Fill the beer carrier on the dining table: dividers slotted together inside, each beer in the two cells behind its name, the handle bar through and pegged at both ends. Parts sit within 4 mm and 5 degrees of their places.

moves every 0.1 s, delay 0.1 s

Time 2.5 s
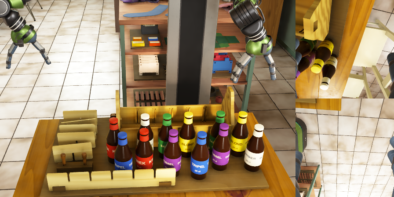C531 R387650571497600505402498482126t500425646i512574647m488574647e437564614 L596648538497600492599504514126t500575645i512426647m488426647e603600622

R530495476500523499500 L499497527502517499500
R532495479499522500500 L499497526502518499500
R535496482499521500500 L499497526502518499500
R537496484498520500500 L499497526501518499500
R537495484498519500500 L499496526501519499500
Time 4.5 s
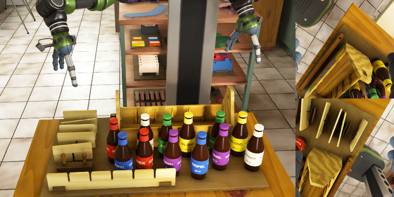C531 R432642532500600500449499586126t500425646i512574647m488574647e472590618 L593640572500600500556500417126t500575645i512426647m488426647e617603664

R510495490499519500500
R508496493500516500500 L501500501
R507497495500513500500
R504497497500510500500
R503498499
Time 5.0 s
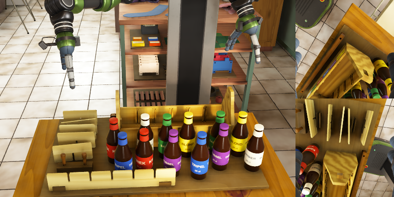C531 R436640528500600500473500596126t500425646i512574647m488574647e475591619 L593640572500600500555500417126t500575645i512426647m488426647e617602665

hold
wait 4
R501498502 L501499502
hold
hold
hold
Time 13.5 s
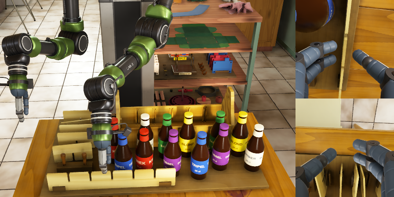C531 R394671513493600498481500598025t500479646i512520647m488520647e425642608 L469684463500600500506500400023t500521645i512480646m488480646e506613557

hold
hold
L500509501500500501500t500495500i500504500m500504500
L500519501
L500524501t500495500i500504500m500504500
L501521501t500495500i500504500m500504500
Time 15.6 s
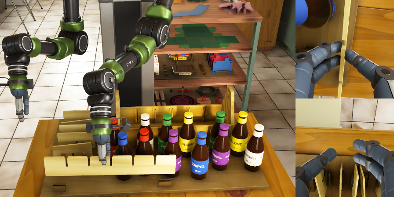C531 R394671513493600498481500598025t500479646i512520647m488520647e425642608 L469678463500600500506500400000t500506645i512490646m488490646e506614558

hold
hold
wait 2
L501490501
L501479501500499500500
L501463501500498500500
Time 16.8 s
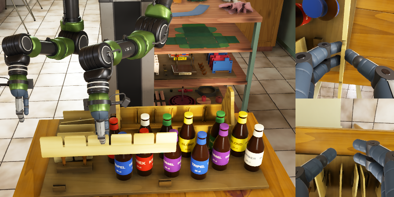C531 R394671513493600498481500598025t500479646i512520647m488520647e425642608 L469656463501600501511501401000t500506645i512490646m488490646e505612557

L522455530502494500500
L530470540502494499500
L536487547502495499500
L540499551502495499500
L541508552502495499500
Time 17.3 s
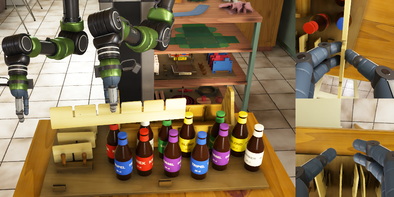C531 R394671513493600498481500598025t500479646i512520647m488520647e425642608 L478638475501600503519502402000t500506645i512490646m488490646e509618562

L540512552502496500500
L540514552502496500500t500482490i500518492
L540514553502496499500
L540514553502496499500
L540514553502496499500
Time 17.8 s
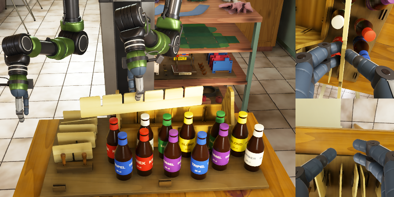C531 R394671513493600498481500598025t500479646i512520647m488520647e425642608 L495642498501600504525504403000t500506645i512490646m488490646e520632579

L540515552502496500500
L539516551502495500500
L537521550502495499500
L535527547502495499500
L529536539502496499500
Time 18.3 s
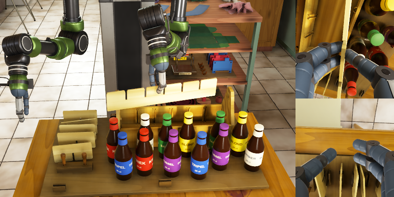C531 R394671513493600498481500598025t500479646i512520647m488520647e425642608 L512650520501600507532506405000t500506645i512490646m488490646e531640601

L523541530501496500500
L514538519501496500500
L507530510
L502517504
hold
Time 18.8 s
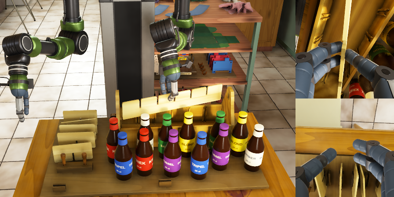C531 R394671513493600498481500598025t500479646i512520647m488520647e425642608 L521665532500600509537508408000t500506645i512490646m488490646e537642620

L500501501
hold
hold
L500500501500503500500
L500501501500506500500
L499502502500511500500
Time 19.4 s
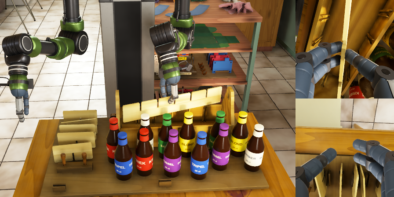C531 R394671513493600498481500598025t500479646i512520647m488520647e425642608 L521667532501600509537508407000t500506645i512490646m488490646e538642621

L499503503500515500500
L498504504500518500500
L499505505500518500500
L499504504500515500500
L500503503500510500500
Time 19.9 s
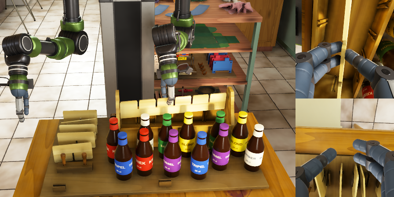C531 R394671513493600498481500598025t500479646i512520647m488520647e425642608 L521669533503600509516508402000t500506645i512490646m488490646e538642624

L500501502500506500500i500518491
hold
hold
hold
L500502501
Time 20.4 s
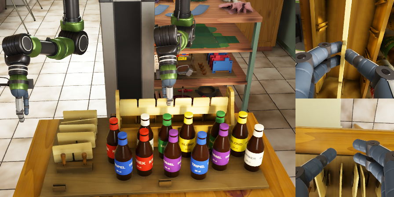C531 R394671513493600498481500598025t500479646i512520647m488520647e425642608 L521670534504600508506508401000t500506645i512490646m488490646e539642626

L499505501500499500500
L499508501
L500509501
L501510501
L500512501
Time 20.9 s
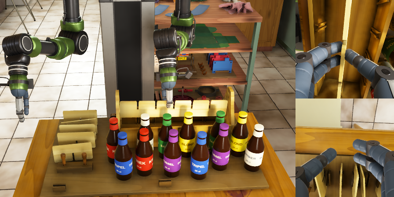C531 R394671513493600498481500598025t500479646i512520647m488520647e425642608 L521673534504600509507508401000t500506645i512490646m488490646e539642626

L499518501
L499526501t500483491i500518490m500517492
L499532501
L500534501
L500528501
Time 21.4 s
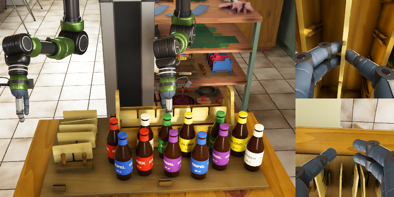C531 R394671513493600498481500598025t500479646i512520647m488520647e425642608 L520683534503600509507509401000t500507645i512491646m488490646e539641628

L500520501
L500513501
L500508501
hold
hold
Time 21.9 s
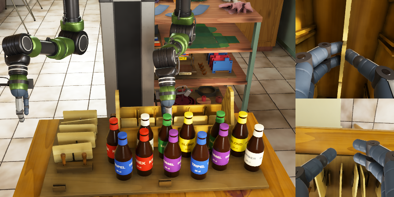C531 R394671513493600498481500598025t500479646i512520647m488520647e425642608 L520691534504600508507508401000t500506645i512491646m488490646e540641630

hold
L501500501t500491496i500509496m500509497
L501498501t500501500i500501500m500501500
Lt500501500i500499500m500499500
L500497501t500502500i500497500m500497500
L500489501t500503500i500496500m500496500
L501479500t500510500i500492500m500492500
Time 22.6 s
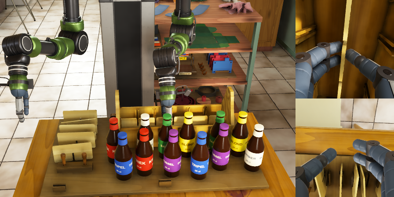C531 R394671513493600498481500598025t500479646i512520647m488520647e425642607 L521690534504600509507508401003t500509645i512488646m488488646e540641630

L503465500499497503500t500518500i500484500m500484500
L506453500498494506500t500516500i500488500m500488500
L512445499497491509500i500492500m500492500
L520441497496489511500
L529443495495489511500
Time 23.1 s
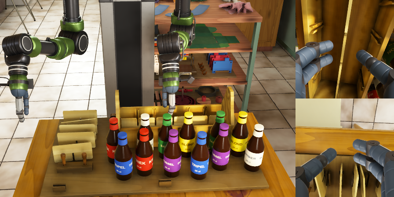C531 R394671513493600498481500598025t500479646i512520647m488520647e425642608 L522675533497600506512507401036t500527645i512474646m488474646e539641629

L537447493495488511500
L544453492495489510500
L549458491495489510500
L551463490495489509500
L549467490495490508500
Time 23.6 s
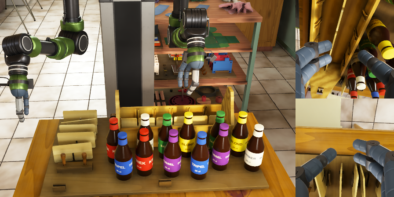C531 R394671513493600498481500598025t500479646i512520647m488520647e425642608 L538652530480598497529503404038t500528645i512473646m488473646e536642622

L540474493496492506500
L528481495497494504500
L515489498498497502500
L506495500
hold
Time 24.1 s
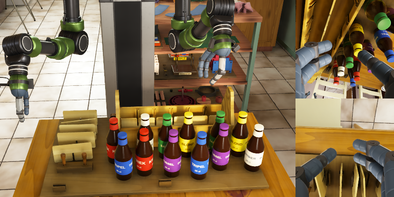C531 R394671513493600498481500598025t500479646i512520647m488520647e425642608 L554641526472595488539500408038t500528645i512473646m488473646e539642612

hold
hold
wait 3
L499500500
hold
hold
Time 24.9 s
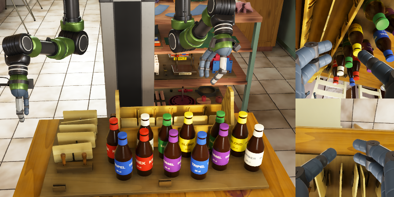C531 R394671513493600498481500598025t500479646i512520647m488520647e425642608 L554641526472595488539500408038t500528645i512473646m488473646e539642612

hold
hold
B497506498
B492517494
R502498502500500500500 B487529489
B483540486
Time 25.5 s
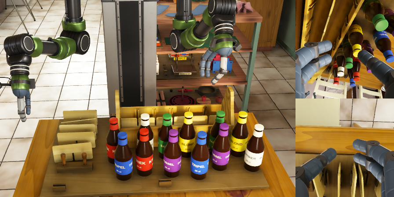C531 R396672516493600499482500598025t500479646i512520647m488520647e427642610 L556641527472595489538500408038t500528645i512473646m488473646e542642613

L506500504 B479548483
B476554481
B475556480
B475556480
B477553481
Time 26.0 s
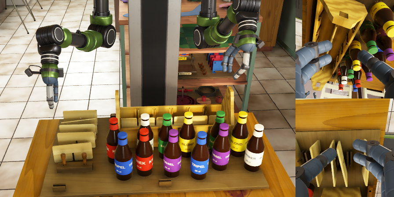C531 R417671536493600499489500599025t500479646i512520647m488520647e452642626 L577641536471595490532500405038t500528645i512473646m488473646e566642622

B479548483
B482540486
B486530489
B492519493
B497508497
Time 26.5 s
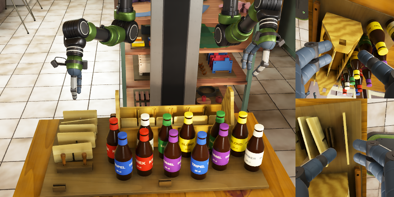C531 R434670550492600499494500600025t500479646i512520647m488520647e475642639 L594641542470595492527500404038t500528645i512473646m488473646e589642628

hold
hold
R499500501
hold
hold
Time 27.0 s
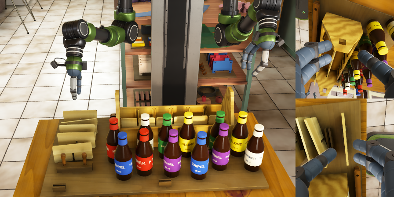C531 R433671550493600500494500600025t500479646i512520647m488520647e477642640 L593641541471595492526500404038t500528645i512473646m488473646e591642629

hold
hold
L499499500
hold
hold
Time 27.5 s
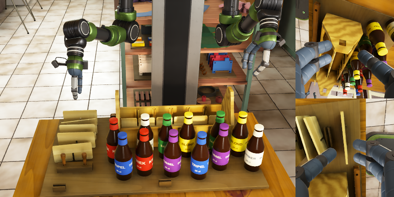C531 R434671550493600500494500600025t500479646i512520647m488520647e477642640 L594641541470595492526500404038t500528645i512473646m488473646e591642629

hold
R501505501
R502513500
R502524500
R502530500
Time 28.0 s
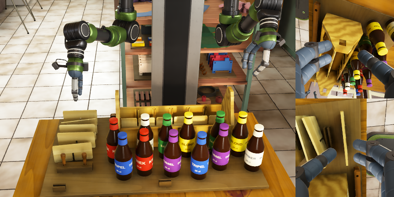C531 R434673550493600499495500600025t500479646i512520647m488520647e477642640 L594641541470595492526500404038t500528645i512473646m488473646e591642629

R501528501
R501522501
R500513501
hold
hold
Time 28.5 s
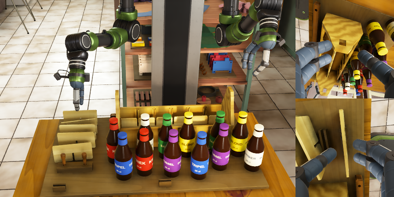C531 R434684550493600500494500600025t500479646i512520647m488520647e479642643 L594641541470595492526500404038t500528645i512473646m488473646e591642629

hold
R500509501t500505500i500496500m500496500
R500518501500499499500t500506500i500495500m500495500
R500523501t500506500i500495500m500495500
R500520500t500506500i500495500m500495500
R500513501t500506500i500495500m500495500
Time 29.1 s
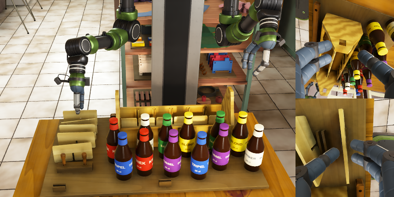C531 R434689550493600500494500600015t500484646i512516647m488516647e479642643 L594641541470595492526500404038t500528645i512473646m488473646e591642629

Rt500506500i500495500m500495500
Rt500506500i500495500m500495500
Rt500505500i500495500m500495500
Rt500502500i500499500m500499500
R500498500t500509495i500493497m500494497
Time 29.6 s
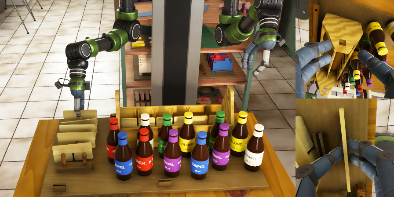C531 R434692550494600500494500600002t500491646i512511647m488510647e479642643 L594641541470595492526500404038t500528645i512473646m488473646e591642629

R500491500t500517490i500487494m500487494
R500481500t500522487i500483491m500483491
R500469501500497501500t500520488
R501459501500492501500i500483492m500483492
R503450500501487500500t500520489
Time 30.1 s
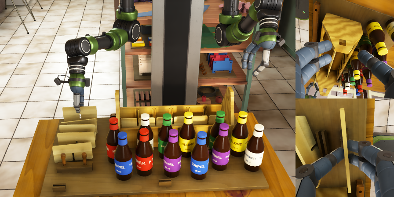C531 R434687550493600500493500600000t500494645i512510646m488509646e479642643 L594641541470595492526500404038t500528645i512473646m488473646e591642629

R505445499501482500500
R510445498502480500500
R516448496502478500500
R525453493502478500500
R531457491502478501500
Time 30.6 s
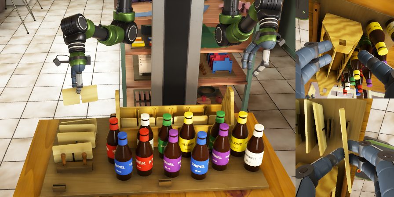C531 R438664549493600499468498595000t500494645i512510646m488510646e475642636 L594641541470595492526500404038t500528645i512473646m488473646e591642629

R539462489502478501500
R545467487502478501500
R551471486502478500500
R554474484501479500500
R555475484501479500500
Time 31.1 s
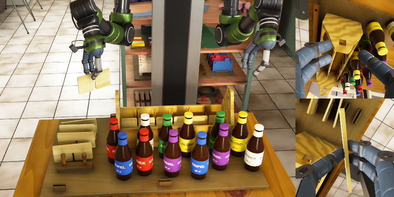C531 R455648544491600499438495578000t500494645i512510646m488510646e473640625 L594641541470595492526500404038t500528645i512473646m488473646e591642629

R556476484501479501500
R554479485501478501500
R550485485501478501500
R544494487501478501500
R538504489501479501500
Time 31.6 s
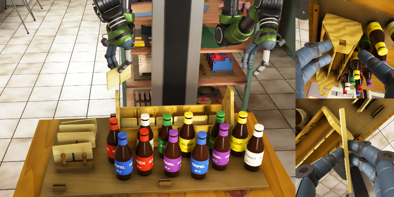C531 R478639536489599498416492554000t500494645i512510646m488510646e476637613 L594641541470595492526500404038t500528645i512473646m488473646e591642629

R530515492501479500500
R523525494501479501500
R516537496500478501500
R510547498500478501500
R505553500500479501500
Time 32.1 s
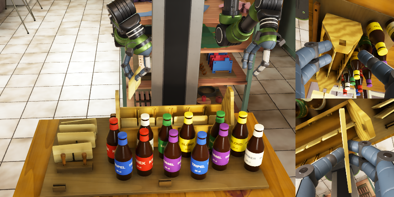C531 R492646532488599496403489524000t500494645i512510646m488510646e480636611 L594641541470595492526500404038t500528645i512473646m488473646e591642629

R502553501500481501500
R500544502500485501500t500519490i500482492
R499532502499489500500
R499517501499493500500
R500507501
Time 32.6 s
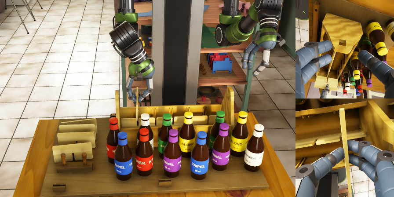C531 R493667532488599493401488497000t500494645i512509646m488509646e480638617 L594641541470595492526500404038t500528645i512473646m488473646e591642629

hold
R500500501
hold
hold
hold
R499499501
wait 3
R500503501500500502500
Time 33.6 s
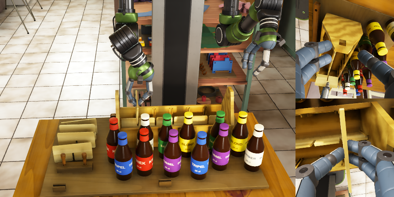C531 R493669532488599492401488494000t500493645i512509646m488509646e480638617 L594641541470595492526500404038t500528645i512473646m488473646e591642629

R501507501500500503500
R501510501500500503500
R501511501
R500515501
R500520501
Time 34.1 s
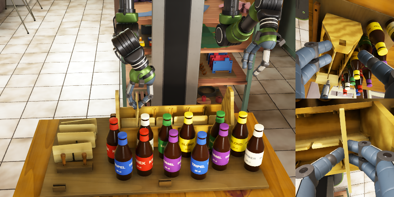C531 R493673532485599492401485494000t500493645i512509646m488509646e481638618 L594641541470595492526500404038t500528645i512473646m488473646e591642629

R499526501
R499535501t500520489i500483493
R497536501
R498502497500500500500
hold
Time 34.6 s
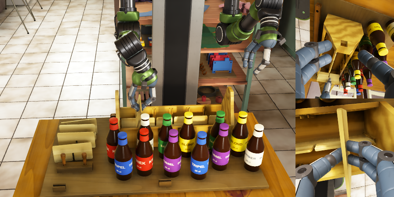C531 R495675532485598489401484494000t500493643i512508644m488508644e481638619 L595641543470595491526500404038t500528645i512473646m488473646e591642629

hold
hold
hold
R500503499
R500503499
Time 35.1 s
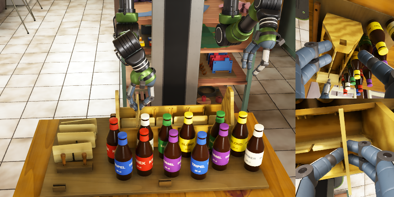C531 R494674531485598490401484495000t500493644i512509646m488509645e481639619 L594641542470595492526500403038t500528645i512473646m488473646e591642628

R499502500
hold
R499500501
R499500501
R500499501
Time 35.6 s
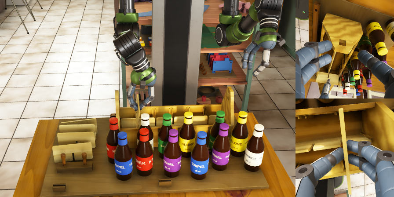C531 R494674531485598490401484495000t500493644i512509646m488509646e481639619 L594641541470595492526500404038t500528645i512473646m488473646e591642628

R499497502500500499500
R499494502500500498500
R499492502500500495500
R498493502500500493500
R498495501500500493500
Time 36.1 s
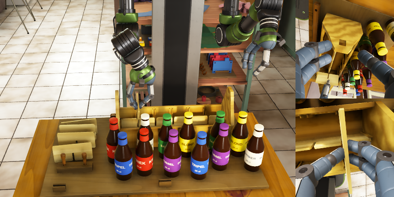C531 R494672531488599490401488495000t500494644i512509647m488510646e480639619 L594641541470595492526500404038t500528645i512473646m488473646e591642629

hold
hold
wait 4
R501500502
hold
hold
